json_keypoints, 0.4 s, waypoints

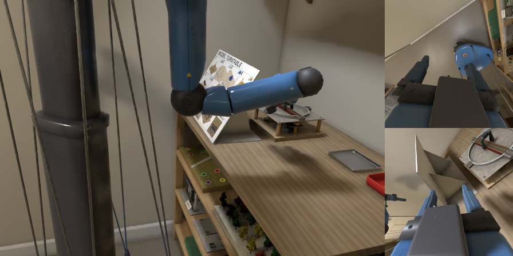R 379 -375 1058, 70 57 -43, 29 -78 -55, 64. L 338 416 974, 0 0 -100, 0 -100 0, 94. Base. Camera -678 -551 1367, 85 36 -39, 40 -92 4
{"right": {"points": [294.5, -443.0, 1109.6, 366.4, -342.1, 1081.1, 390.9, -407.6, 1034.7]}, "left": {"points": [337.8, 416.2, 1094.1, 337.8, 359.3, 974.0, 337.8, 473.3, 974.1]}, "base": [0.0, 0.0, 0.000]}

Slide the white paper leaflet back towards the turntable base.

{"right": {"points": [314.2, -465.2, 1123.7, 389.2, -376.0, 1070.2, 392.6, -453.1, 1022.9]}, "base": [-0.1, 0.0, 0.000]}
